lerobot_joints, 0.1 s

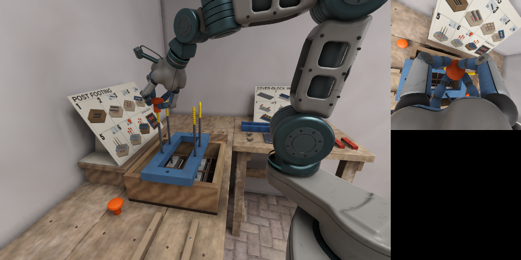R joints 39 -47 -15 118 20 35 95, 610 -140 348, 65 -18 -74, -25 -97 2, 40, tips 0 -28 156, 20 0 154, 0 31 157, -24 0 155. Torso joints 596. Base. Camera 235 330 470, 41 -83 -37, -90 -43 -3
{"j1.pos": 38.9, "j2.pos": -47.5, "j3.pos": -14.8, "j4.pos": 117.9, "j5.pos": 19.9, "j6.pos": 35.5, "j7.pos": 94.7, "grip.pos": 25, "thumb_x.pos": 0.0, "thumb_y.pos": -27.7, "thumb_z.pos": 156.3, "index_x.pos": 20.3, "index_y.pos": 0.0, "index_z.pos": 154.1, "middle_x.pos": 0.0, "middle_y.pos": 31.2, "middle_z.pos": 157.3, "ring_x.pos": -23.8, "ring_y.pos": 0.0, "ring_z.pos": 155.1, "t1.pos": 595.5, "forward.pos": 0.0, "left.pos": 0.0, "turn_left.pos": 0.0}

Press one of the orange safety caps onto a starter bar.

{"j1.pos": 39.2, "j2.pos": -47.6, "j3.pos": -14.6, "j4.pos": 119.9, "j5.pos": 19.3, "j6.pos": 33.4, "j7.pos": 95.6, "grip.pos": 16, "thumb_x.pos": 0.0, "thumb_y.pos": -1.8, "thumb_z.pos": 142.7, "index_x.pos": -4.7, "index_y.pos": 2.0, "index_z.pos": 139.1, "middle_x.pos": -1.0, "middle_y.pos": -9.8, "middle_z.pos": 131.3, "ring_x.pos": 2.2, "ring_y.pos": 1.5, "ring_z.pos": 141.1, "t1.pos": 595.5, "forward.pos": 0.0, "left.pos": 0.0, "turn_left.pos": 0.0}
